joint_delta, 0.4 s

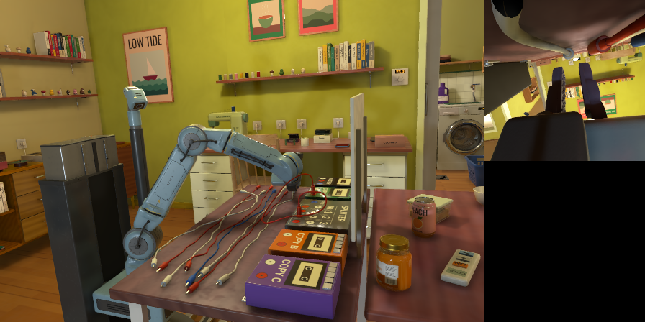R joints -19 27 0 90 40 77 53, 541 325 31, -7 82 -57, -100 -9 0, 17. Torso joints 174. Base. Camera 853 -972 392, -37 91 -19, 93 36 -7

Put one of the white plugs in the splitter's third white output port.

R493509503516520475489483 B500500500
